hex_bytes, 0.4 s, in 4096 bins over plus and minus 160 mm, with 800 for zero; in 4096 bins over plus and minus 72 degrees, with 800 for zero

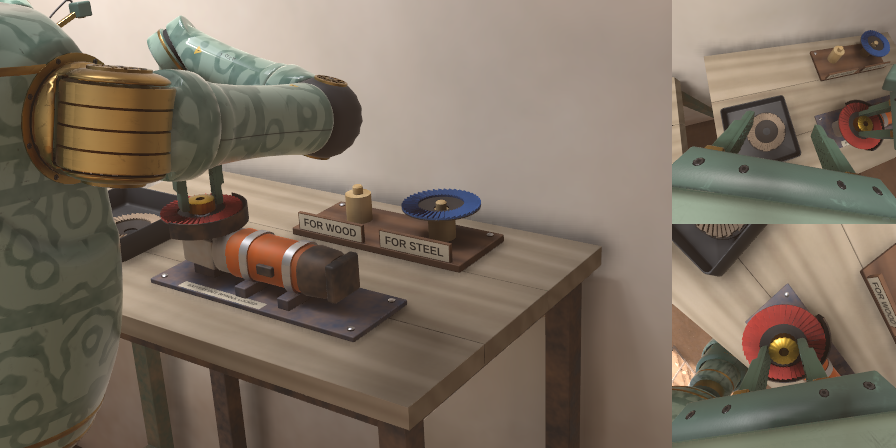R -228 526 1422, 0 100 0, 90 0 44, 38. L -368 436 1575, 55 79 27, 44 0 -90, 80. Base. Camera 645, -3 38 93, 100 7 0

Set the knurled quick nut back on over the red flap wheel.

7FB7FE801803803808844800800800800800800464800800800
